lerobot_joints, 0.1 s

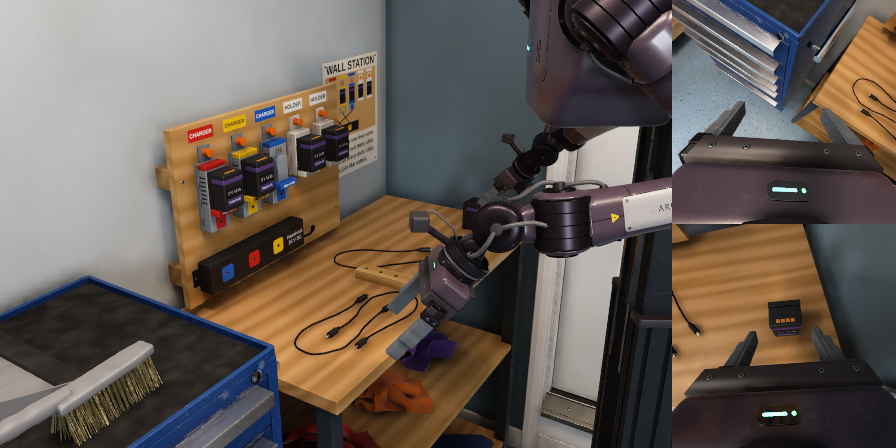R joints -47 1 56 89 -33 -5 27, 120 -582 102, 53 -40 -75, -60 -80 0, 78. L joints -46 1 20 133 -28 -43 20, 367 306 224, 65 -1 -76, 1 -100 1, 110. Torso joints 944. Base. Camera 363 1141 719, 10 -92 -37, -100 -9 -3
{"right_j1.pos": -47.1, "right_j2.pos": 0.9, "right_j3.pos": 56.1, "right_j4.pos": 88.6, "right_j5.pos": -33.1, "right_j6.pos": -5.4, "right_j7.pos": 27.0, "right_grip.pos": 71, "left_j1.pos": -45.6, "left_j2.pos": 0.9, "left_j3.pos": 20.0, "left_j4.pos": 132.8, "left_j5.pos": -27.7, "left_j6.pos": -43.0, "left_j7.pos": 19.6, "left_grip.pos": 100, "t1.pos": 944.3, "forward.pos": 0.0, "left.pos": 0.0, "turn_left.pos": 0.0}

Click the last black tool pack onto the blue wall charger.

{"right_j1.pos": -46.9, "right_j2.pos": 1.2, "right_j3.pos": 56.1, "right_j4.pos": 88.0, "right_j5.pos": -33.0, "right_j6.pos": -5.2, "right_j7.pos": 26.9, "right_grip.pos": 71, "left_j1.pos": -45.6, "left_j2.pos": 0.9, "left_j3.pos": 20.0, "left_j4.pos": 132.9, "left_j5.pos": -27.7, "left_j6.pos": -43.0, "left_j7.pos": 19.6, "left_grip.pos": 100, "t1.pos": 944.3, "forward.pos": 0.0, "left.pos": 0.0, "turn_left.pos": 0.0}
